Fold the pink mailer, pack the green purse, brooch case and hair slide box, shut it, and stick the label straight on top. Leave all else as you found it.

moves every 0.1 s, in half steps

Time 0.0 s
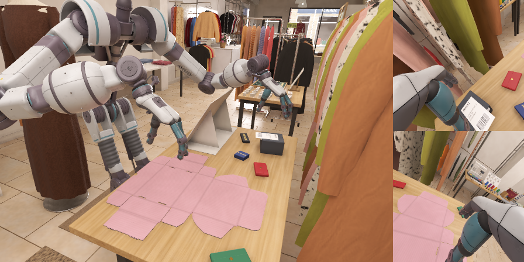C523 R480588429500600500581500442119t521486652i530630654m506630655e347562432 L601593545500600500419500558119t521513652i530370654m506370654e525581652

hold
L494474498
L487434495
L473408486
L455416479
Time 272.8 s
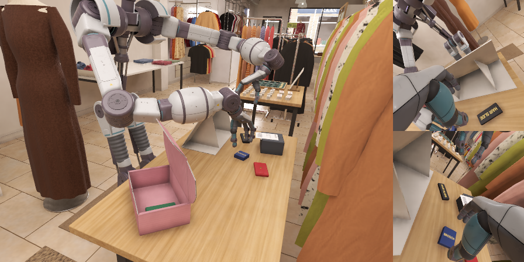C523 R561622521510599490574500567082t521507653i530609655m506609655e431573473 L575588578499598479600500496066t521485654i530399655m506399654e551515677

Le509450495
Le509452493
Le508450491
Le507452490
Le507452488
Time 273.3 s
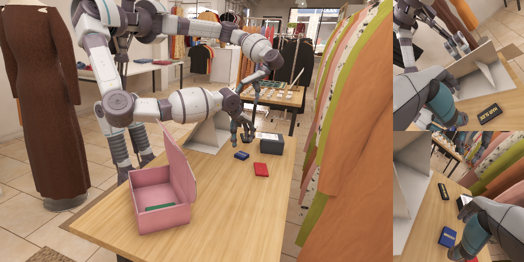C523 R561622521510599490574500567082t521507653i530609655m506609655e431573473 L576588578499598479600500496066t521485654i530399655m506399654e553503675

hold
hold
hold
hold
hold
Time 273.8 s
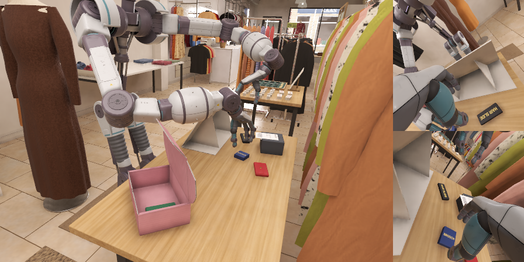C523 R561622521509599490574500567082t521507653i530609655m506609655e431573473 L575588578499598479600500496066t521485654i530399655m506399654e553499674

hold
R501504498500496500500 L503534499e502508490
R503508497500490500500 L503568497e503522482
R504514495500488500500 L503590499e504536476
R506512496500488500500 L505586498e502538479
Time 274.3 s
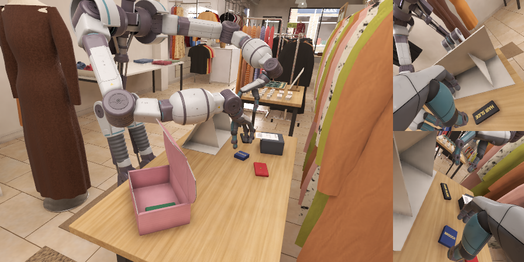C523 R562624520510599490570500571082t521507653i530609655m506609655e432573473 L576602577499598480600501496066t521485654i530399655m506399654e554503671

R503506497 L505584498e501538477
L503588499e502540475
L503586499e499542476
R501498498 L503580497e499540476
L503552497e498524484
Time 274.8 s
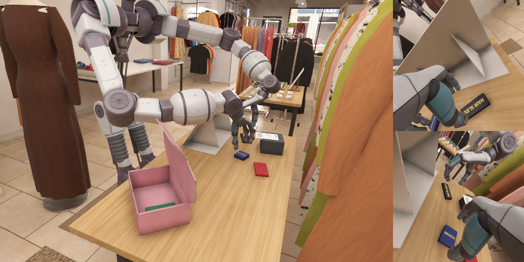C523 R562625520510599490568500573082t521507653i530609655m506609655e432572473 L577621577499598479600501496066t521485654i530399655m506399654e554514664

hold
hold
hold
hold
hold
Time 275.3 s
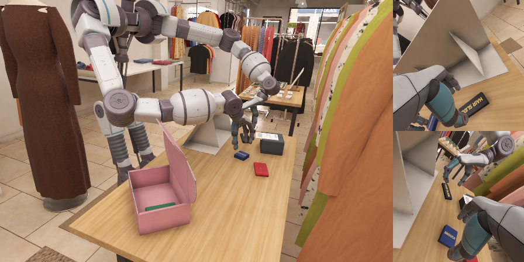C523 R562625520510599490568500573082t521507653i530609655m506609655e432572473 L577623577499598479600500496066t521485654i530399655m506399654e554515663

hold
hold
L501500498
hold
hold
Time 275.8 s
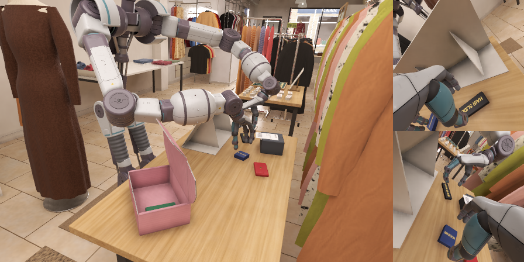C523 R562625520510599490568500573082t521507653i530609655m506609655e432572473 L577623577499598479600500496066t521485654i530399655m506399654e554515663

hold
R500526500500496500500 L503532499
R498552499500492500500 L503560499
R498570499 L501580498500498500500e497542472
R501558498 L502568496
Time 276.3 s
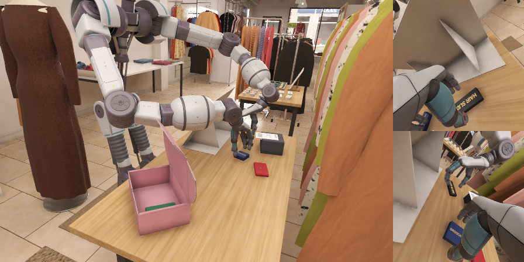C523 R562635520510599491566500575082t521507653i530609655m506609655e432574475 L578635576499598479600500497066t521485654i530399655m506399654e554521660

R502542501 L501548498
R499530502 L497536501
R499516502 L500518500
hold
hold
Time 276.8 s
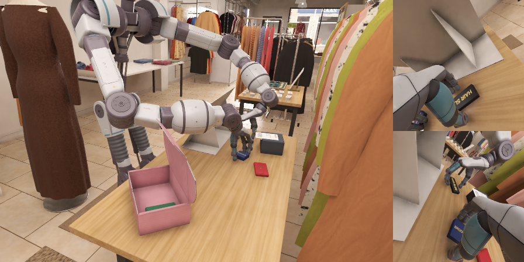C523 R562640520511599491566500575082t521507653i529609655m506609655e432576478 L578640576499598479600501497066t521485654i530399655m506399654e553525657

hold
Rt500503500m500498500 Li500502500m500502500
Rt500506500i501496500m500495500 Lt500497500i500505500m500505500
R501502498t500510500i501493500m500491500 Lt500493500i500509500m500508500
Rt500511500i501489500m500490500 Lt500490500i500512500m500510500
Rt500511500i500489500m500489500 Lt500489500i500512500m500511500
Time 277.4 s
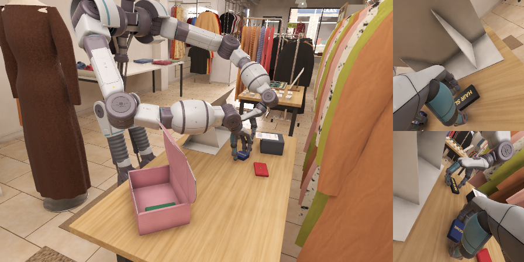C523 R562640520511599491566499575070t521514653i530606655m506603655e432576478 L577640576498598479600501497059t521482654i530400655m506405654e553525656

Rt500510500i500488500m500489500 Lt500489500i500512500m500512500
Rt500509500i500488500m500488500 Lt500490500i500513500m500512500
Rt500496500i500488500m500500499 Lt500489500i500513500m500505500
Rt500500499i500501500m500499499 Lt500501499i500514499m500499499
Rt500506499i500500499m500498499 Lt500496499i501504499m500504499
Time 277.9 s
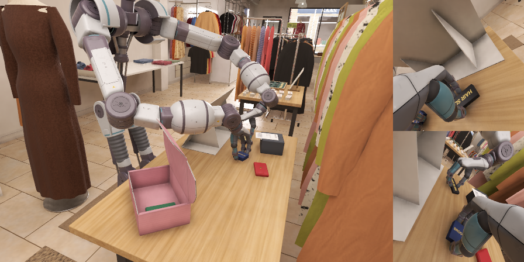C523 R562639520511599491566499575054t521519653i530593655m506594654e432576477 L577640576498598479600501497037t521471654i529411656m506415656e553525656

Rt501514498i500499499m500496499 Lt500492498i501503499m500507498
Ri500497499 Lt501487497i500505498m500509498
Rt500512499i500494500m500494499 Lt501485497i500507499
Lt500487497
hold
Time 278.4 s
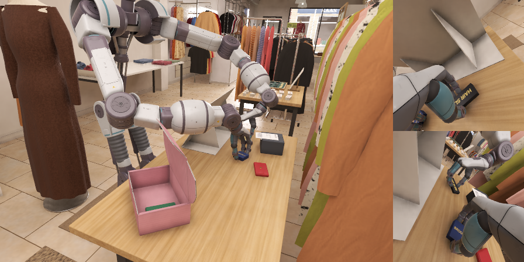C523 R562640520511599491566499575051t522522653i530594655m506593655e432576477 L577640576498598479600501497035t522469653i529413655m505416655e553525657

Ri500494499m500494499
Lm501509497
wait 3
R503488499 L504494502
R502472496 L504478502
R502454486 L502458501e506468518
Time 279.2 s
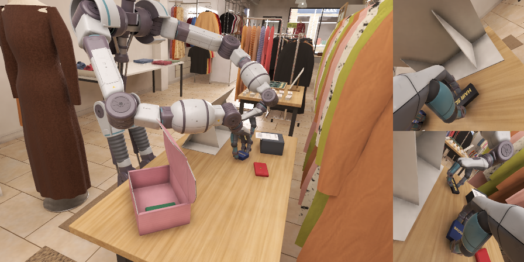C523 R562637520511599491566500575051t522522653i530594654m506593655e432576476 L578639576499598479600501497033t522469653i530413655m506417655e553524658

R499448471 L500442500e506460518
R496446459 L497434501t499492498e504460521
R495450450 L499432502t500497500i500499500m500505499e501464522
R497468466 L499456502t500496499i500500499
R499488487 L500484500t500495499m500506498
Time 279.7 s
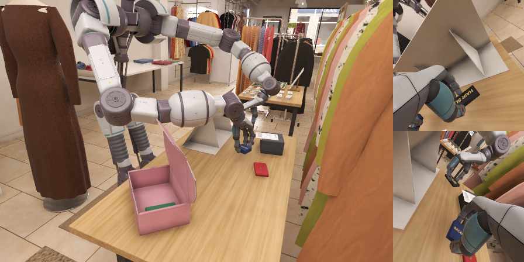C523 R561624510511599491566499575051t522522653i530594654m506593655e431570470 L578623576500598479600499497028t522466653i529417654m505417656e554515663

Lt499497499i500499500m501504498
Lt499498500
hold
hold
hold
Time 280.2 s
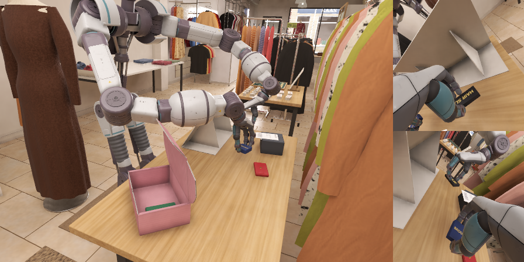C523 R561625510511599491566500575051t522522653i530594654m506593655e431570470 L578623576500598479600500497030t522467653i530416654m506417655e554515663

R497504501 L497502501t500496499i500501500m500505499
R497504501 L497504501
hold
hold
hold
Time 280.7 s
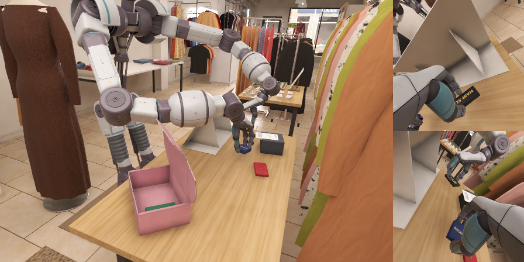C523 R561625511511599491566500575051t522522653i530594654m506593655e430570470 L577624576500598479600500497029t522466653i529417654m506417656e554515663

L498530499
L498560499
L497572501t499496499m500506498e498538475
L502558501e500526480
L502542501t499495499i500501500
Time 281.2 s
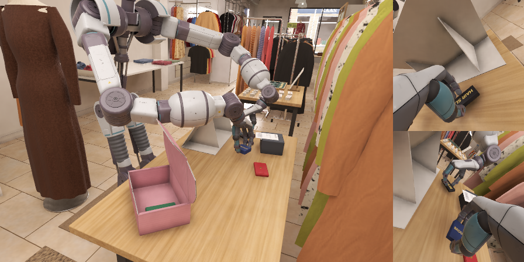C523 R561625511511599491566500575051t522522653i530594654m506593655e430570470 L577635576499598479600500497028t522466653i529417654m505418656e554522659

L497534501m500505498
L498518499t500496499
Rt499512498i500495499 Lt500495499
L500518500t501493499i500501500m500502500
Lt501491498i500501500
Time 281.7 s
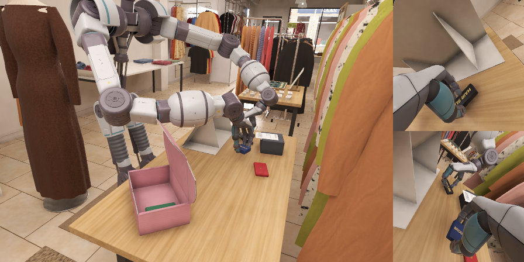C523 R560625511511599491566500575050t521522653i530594654m506593655e430570470 L577638576499598479600501497027t521467653i529419653m505422654e553524658

Lt501490498i501502500
Lt500495499i500501500
Lt499500500i500500501m500499500
Lt500501500i500499500
Lm500498500
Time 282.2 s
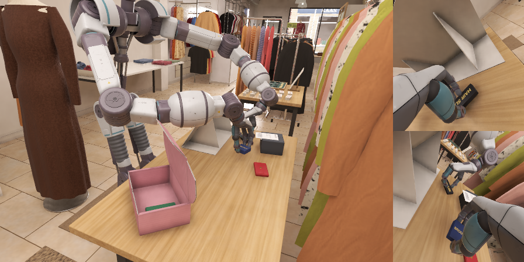C523 R560625511511599491566500575050t521523653i530594654m506593655e430571470 L577638576498598479600501497027t521469653i529419653m505423653e553524658

Lt500500499i500497501
Lt500501500i500496501m500497501
Lt500504500i500492502m500492501
Lt500509500i501484502m500484501
Lt500511500i501477502m501477501
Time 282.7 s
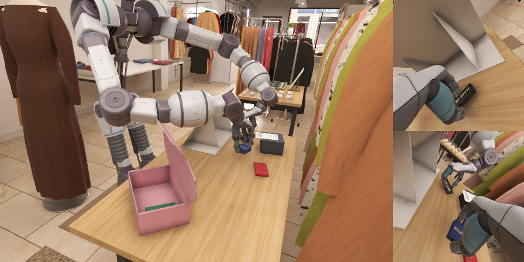C523 R561625511511599491566500575050t521523653i530594654m506593655e430571470 L577638576498598479600501497034t521472653i529416653m505419653e553524658

Ri500495500m501493498 Lt500509500i502478501m501477501
Li501491500m500492500
Li501497500m500501500
Li500502500
Li500503500
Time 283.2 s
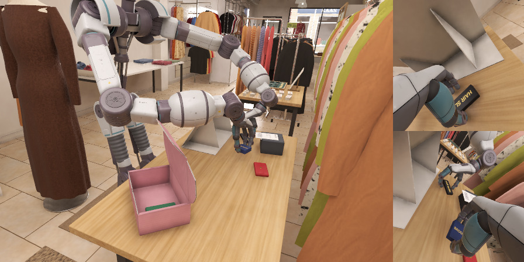C523 R561625511511599491566500575050t521522653i530594655m506593655e430570470 L577640576499598479600500497065t521482653i530395654m506400654e553524658

Li499504500
Li500505500
L500504500502500501500i500505500
L498506499506500501500
L499510497509500499500
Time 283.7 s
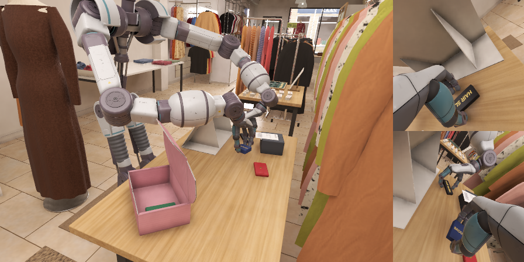C523 R561625511511599491566500575050t521522653i530594655m506593655e430570470 L577640576499598481600500497061t521482653i530401654m506401654e553525657

L499514497510500498500
L500514500507500499500
Li500502500
L502514501i500502501
L502514501501500498500
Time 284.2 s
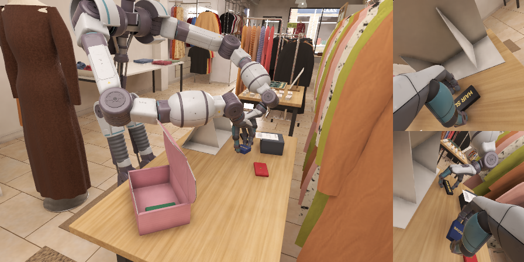C523 R561625511511599491566500575050t521522653i530594655m506593655e430570470 L577640576499599486600501497061t521482653i530401654m506401654e554525654

hold
hold
L502506501503498497500t500498500i500502500m500501500
L504502502506494496500t500495500i500505500m500505500
L508502501508490497500t501491500i500509500m500508500
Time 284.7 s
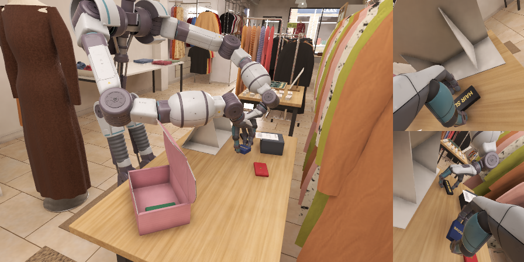C523 R561625511511599491566500575050t521522653i530594655m506593655e430571470 L577640576499599488600501499059t521481653i529402655m506402654e554525653

Rt501512498m500493498 L511504500510490498500t500489500i500512500m500510500
L507504499507492499500t500490501i500512500m500511501
Lt500491500i500512499m500511500
Lt500491500i500506500m500510500
Lt500498499i500502499m500499499
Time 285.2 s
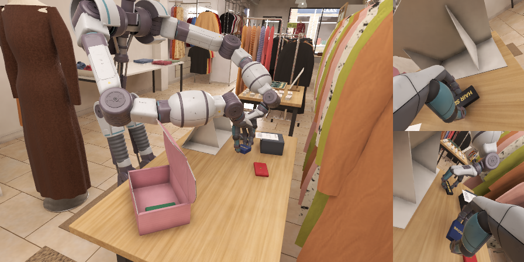C523 R561625511511599491566500575050t522522653i530594655m506593654e430570470 L579640576500600493600500504036t521471654i529415655m506415655e554524651

Lt501493498i500504499m500499499
Lt501489497i500507498m500501498
hold
Lt501489498i500510498m500505499
hold
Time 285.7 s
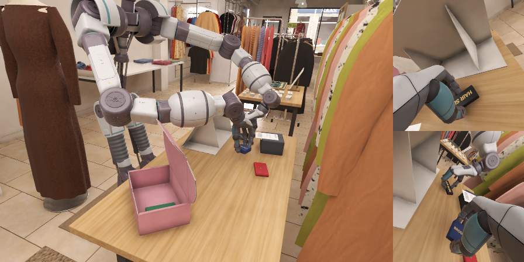C523 R561625511511599491566500575050t522522653i530594655m506593654e430570470 L579640576500600493600500504035t521470653i529414655m506414654e554524651

hold
hold
L500488500e503486503
L499470502e504474510
L500450500e506466518
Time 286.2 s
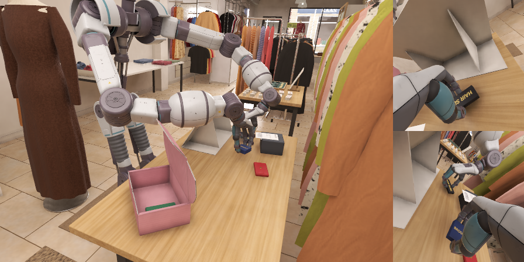C523 R561625511511599491566500575050t522522653i530594655m506593654e430570470 L579638576500600493600500504035t521470653i529415655m506415654e555522652

L499442502e504466521
L497438501e504466521
L500436500e505466519
L502458501
hold
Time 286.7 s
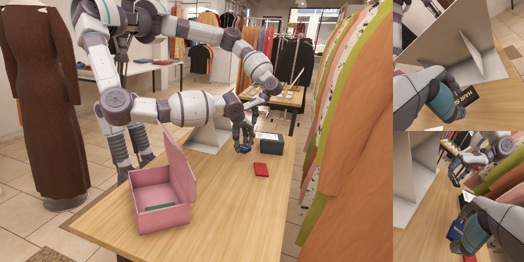C523 R561625511511599491566500575050t522522653i530594655m506593654e430570470 L579623577501600493600500504035t521470653i529415655m506415654e556513658

hold
L501500498
hold
hold
R498454488e502478481 L499454502
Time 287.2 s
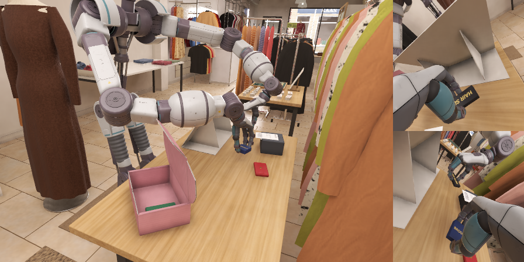C523 R561625511511599491566500575050t522522653i530594655m506593654e430570470 L579623576500600493600500504035t521470653i529415655m506415654e556514657

R499408478e503460467 L500406500
R502372470e506446461 L503372499
R494382473 L496378500
R490386472 L497382503e499446528
R489386469 L502378501e498442525
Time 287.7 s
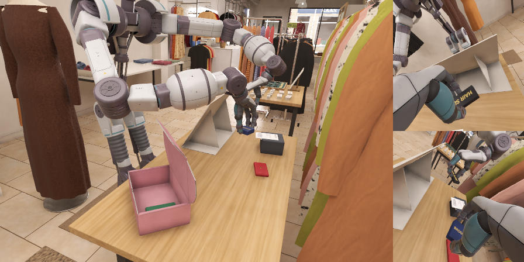C523 R560599504511599491566500575050t522522653i530594655m506593654e431560462 L578596576501600493600499504035t521470653i529415655m506415654e555500665

R475392467502502501500 L502380501e498444521
R457402469 L500384500e496452520
R436408466502504501500 L494394499502494501500e494458524
R424412463502506501500 L490404498500484500500e490464528
R416418462503508503500 L483428499499474502500e488474538
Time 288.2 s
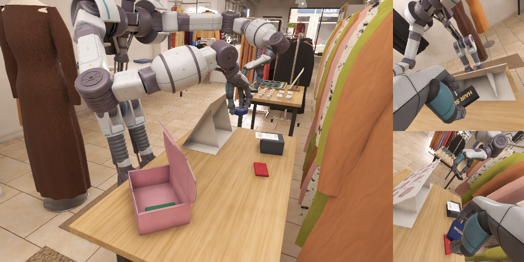C523 R546572495511599492568499573050t522522653i530594655m506593654e422550451 L577566576501600493599499511035t521470653i529415655m506415654e554488672

R414420463503508503500 L480444500499466502500e485478546
R411430464503506503500 L475466502499456502500e481488555
R410438462504506502500t499511498 L474472500499450502500e477492564
R405448457504508502500 L470474498497448501500e474492567
R395470455503508503500 L468486499497446501500t500488498i500508499e473498564
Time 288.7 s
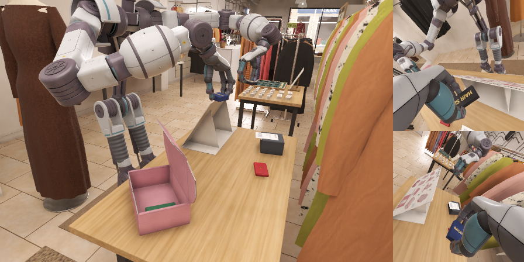C523 R523557486509599493573498568051t522522653i530594655m506593654e402542442 L571558576503600494587500549035t521470653i529415655m506415654e549484685

R391478454504508502500 L470482498497446501500e469496567
R388486452504510502500 L470484500497446501500e468494565
R385500453503510503500 L467492501497446501500e468498560
R393496454503508503500 L468490499496446500500e466498559
R432494471 L470490498496448500500e466494553
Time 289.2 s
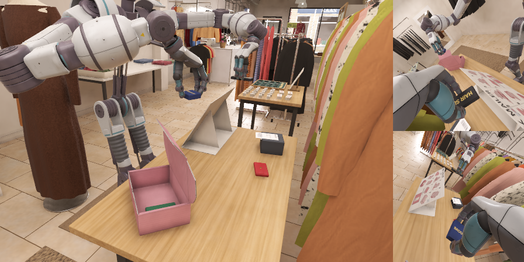C523 R498553475509599495578497563051t521522653i530594655m506593654e369533437 L564554576506600494558501581035t521470653i530415655m506415654e541483701

R472504488 L470500500497448501500
R501500498 L472500499497448501500
L477500499497450501500
L483500499497468501500
hold
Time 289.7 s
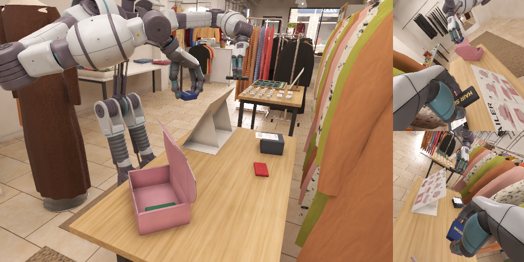C523 R494554474507600496578497563051t521522653i530594655m506593654e365531437 L557554576507600495520503598035t521470653i530415655m506415654e535482710

L497500501500498500500
hold
hold
hold
L500500500
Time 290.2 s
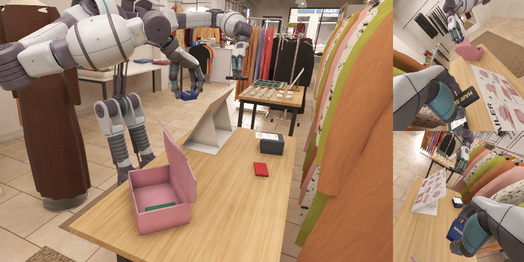C523 R494554474507600496578497562051t521522653i530594655m506593654e365531437 L557554576507600495520503598035t521470653i530415655m506415654e535482711

hold
R501498498 L500498500
R503498499
hold
hold
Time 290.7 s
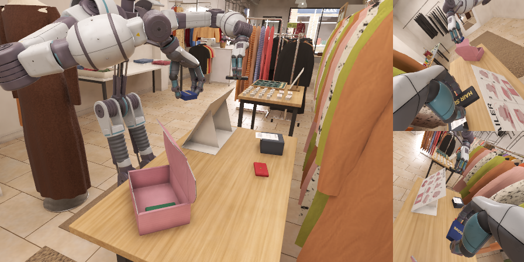C523 R494554473507600496578497562051t521522653i530594655m506593654e366531437 L557554576507600495520503598035t521470653i530415655m506415654e535482710

hold
Lt502488498i500508498
hold
B499499501
B499497502
B498495503
L499498497 B498494503
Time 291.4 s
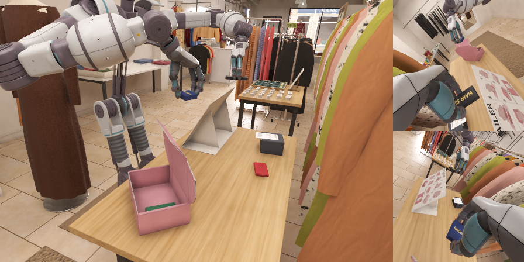C523 R494554473507600495578497563051t521522653i530594655m506593654e366531436 L556554576507600495520503598035t521470653i530415655m506415654e533482710

L499498497 B497492504
B496491505
Rt501512499 B495489506
B495488507
B494486508
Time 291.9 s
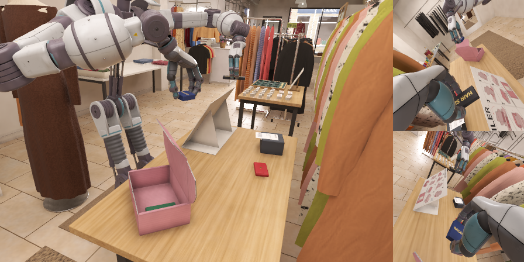C523 R492554472507600496577497564050t522522653i530594655m506593654e364531433 L553554575507600496518503598035t521470653i530415655m506415654e527482710

B494484509
B493483509
B493481510
B492480511
B491478512
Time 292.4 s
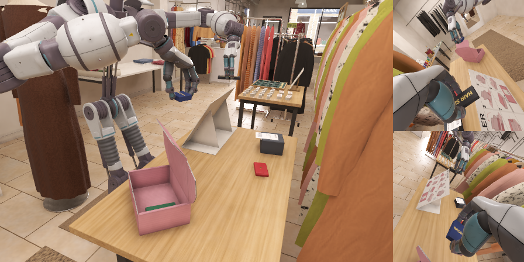C523 R489554469507600496574497567050t522522653i530594655m506593654e363531425 L546554574508600496515503599035t521470653i530415655m506415654e516482708

B490477513
B490476513
B490475514
B489473515
B489472516
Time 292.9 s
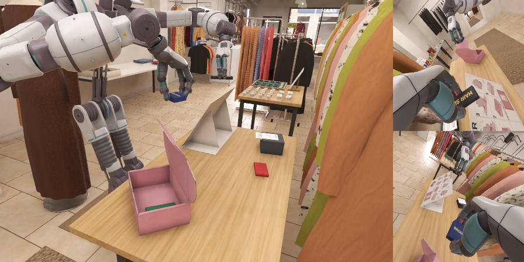C523 R484554465508600496571497570050t522522653i530594655m506593654e360531416 L536554573508600496510503599035t521470653i530415655m506415654e499482705

B488471516
B488469517
B487468518
B487467518
B486466518
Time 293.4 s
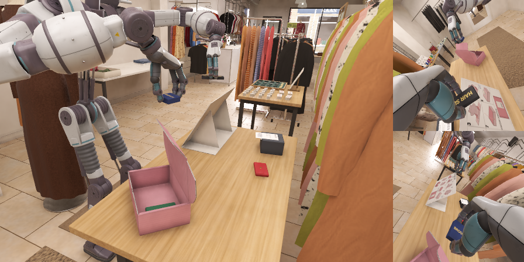C523 R479554460508600497567497574050t522522653i530594655m506593654e358531403 L524554571508600497504503600035t521470653i530415655m506415654e479482700

B486465519
B486464520
B486463521
B485462521
B485461522
